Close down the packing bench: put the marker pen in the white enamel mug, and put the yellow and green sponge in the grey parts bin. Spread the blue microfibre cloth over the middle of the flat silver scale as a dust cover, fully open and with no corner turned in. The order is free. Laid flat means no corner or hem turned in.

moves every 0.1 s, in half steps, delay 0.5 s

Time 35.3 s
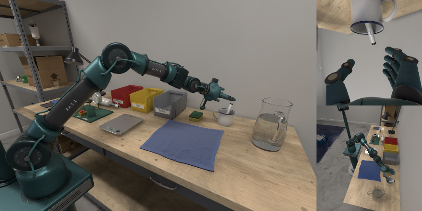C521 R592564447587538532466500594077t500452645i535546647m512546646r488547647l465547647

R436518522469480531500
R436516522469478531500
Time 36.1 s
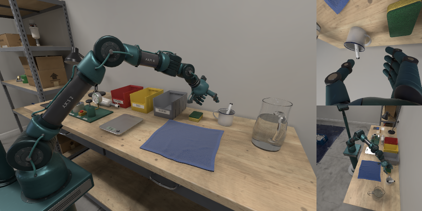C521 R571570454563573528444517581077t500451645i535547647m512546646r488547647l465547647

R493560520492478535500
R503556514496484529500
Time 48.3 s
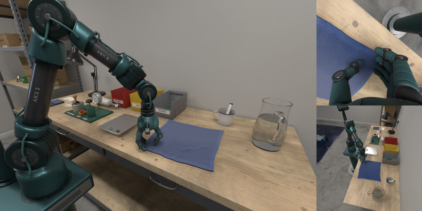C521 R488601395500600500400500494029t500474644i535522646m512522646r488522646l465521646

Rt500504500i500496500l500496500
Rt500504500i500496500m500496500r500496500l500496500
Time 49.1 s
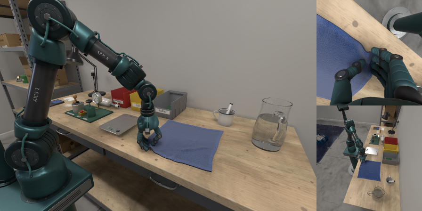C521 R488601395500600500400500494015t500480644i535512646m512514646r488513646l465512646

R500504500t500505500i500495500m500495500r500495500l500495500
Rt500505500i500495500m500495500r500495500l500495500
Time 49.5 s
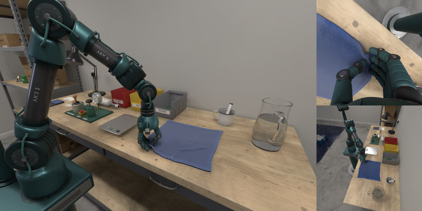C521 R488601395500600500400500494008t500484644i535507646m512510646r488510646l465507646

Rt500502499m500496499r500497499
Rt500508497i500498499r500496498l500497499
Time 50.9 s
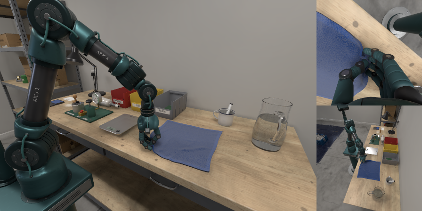C521 R488601395500600500400500494000t500489645i535495644m512506647r488505647l465495644

R423484544501534502500
R423492546499538503500
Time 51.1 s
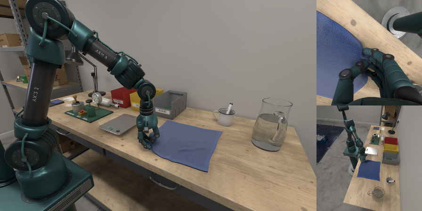C521 R486599396500600500400500494000t500489644i535494644m512506647r488505647l465495644

R421494547500538500500
R422496549500538500500
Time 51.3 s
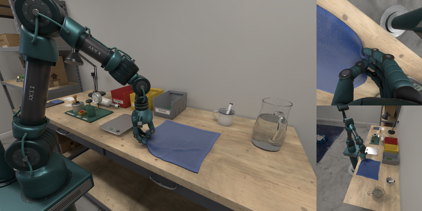C521 R480595400500600500400500498000t500489644i535494644m512506647r488505647l465495644

R423498551501536502500
R424498554501534502500
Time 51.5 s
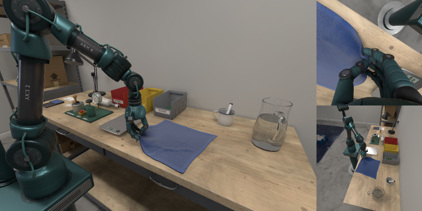C521 R472593404500600500400500507000t500489644i535494644m512506647r488505647l465495644

R426498554501534502500
R427500555501532502500
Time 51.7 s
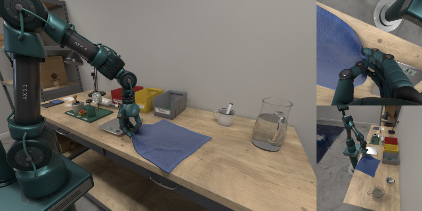C521 R466592408500600500402500518000t500489644i535494644m512506647r488505647l465495644

R428500557500532500500
R429498561500530500500
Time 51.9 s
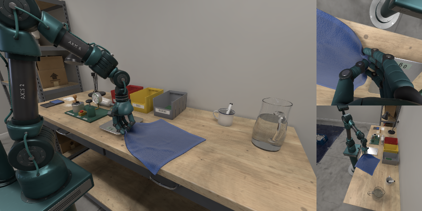C521 R456591414500600500406501534000t500489644i535494644m512506647r488506647l465495644

R432500562501530502500
R435500565503528501500
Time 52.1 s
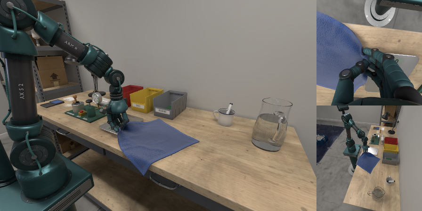C521 R450591418500600500409500542000t500489644i535494644m512506647r488506648l465495644

R437500566503528501500t500514493
R444500572501530502500
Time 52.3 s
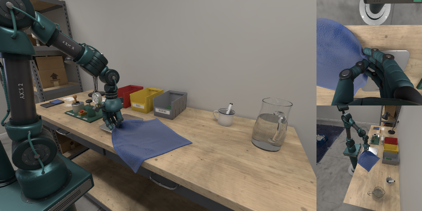C521 R440591425500600500416500554000t500490644i535494644m512506647r488506648l465495644

R454500575501530502500
R470500584500532500500
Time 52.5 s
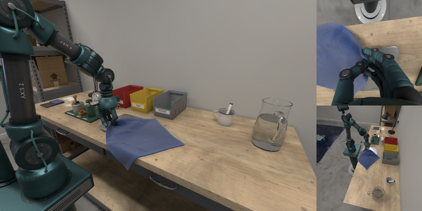C521 R433591432500600499422501563000t500490644i535494644m512506647r488506648l465495644

R488500586500534500500
R510502588501534502500
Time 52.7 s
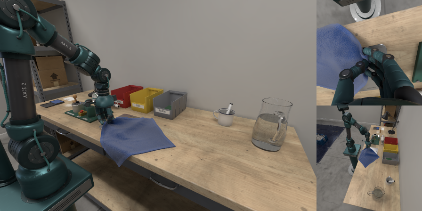C521 R426591438500600500429500571000t500490644i535494644m512506647r488506648l465495644

R526500586503534501500
R538500584502534499500
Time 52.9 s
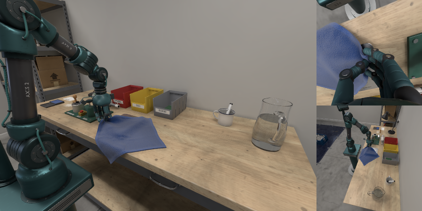C521 R421591446500600499437500578000t500490644i535494644m512506647r488506648l465495644

R544498582502534499500
R551498577500534500500
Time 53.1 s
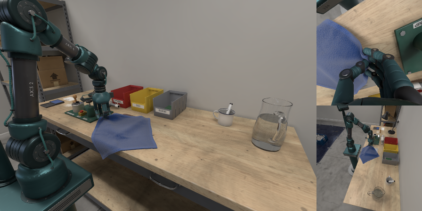C521 R418591452500600500444500583000t500490644i535494644m512506647r488506648l465495644

R553498572500532500500
R546500560500528500500
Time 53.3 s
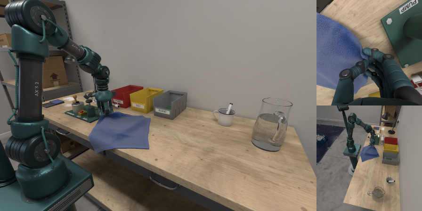C521 R419591461500600499454500589000t500490644i535494644m512506647r488506648l465495644

R537500548502522499500
R521500526502514499500
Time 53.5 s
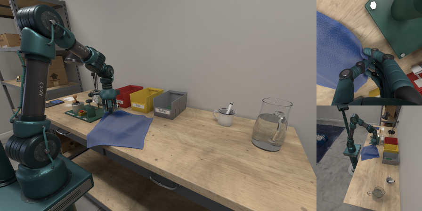C521 R424591472500600500468500595000t500490644i535494644m512506647r488506648l465495644

R508500510
hold
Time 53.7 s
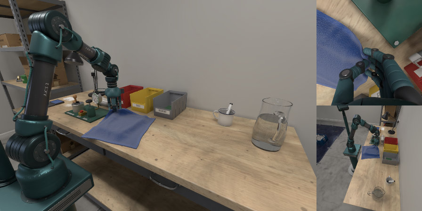C521 R429591480499600499480501598000t500490644i535494644m512506647r488506648l465495644

hold
hold
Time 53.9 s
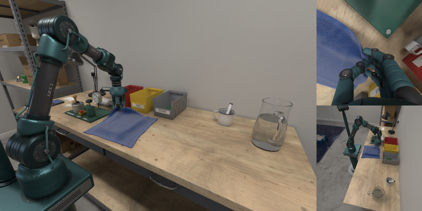C521 R433591485499600499488501599000t500490644i535494644m512506647r488506648l465495644

hold
hold
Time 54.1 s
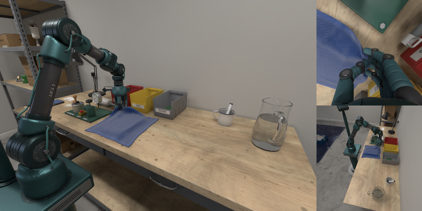C521 R435591488499600500494500600000t500490644i535494644m512506647r488506648l465495644

R498498505t500512494i500501501m500493497r500492496l500501500
R495496510t500500498i500514503m500505499r500504499l500513503
R494496513t500479501i500529504m500524500r500520500l500528504
R496496512t500466501i500540503m500530500r500533500l500540503
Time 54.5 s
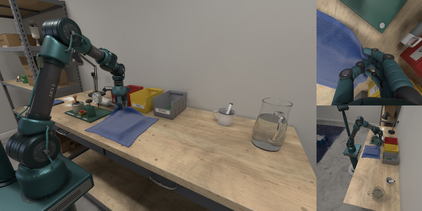C521 R435591488499600500494500600000t500490644i535494644m512506647r488506648l465495644

R496496512t500468501i500531501r500529500l500531501
R496494512t500476499m500517499r500519498
R496480506t500486499i500513498m500511499r500510498l500513498
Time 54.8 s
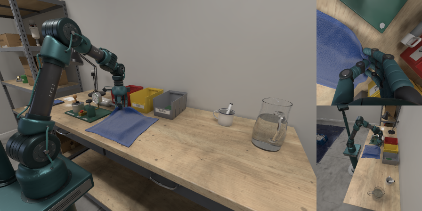C521 R435591489499600500494500600000t500490644i535495644m512506647r488506648l465495644

R497462499r500505499
R500436487i500506499
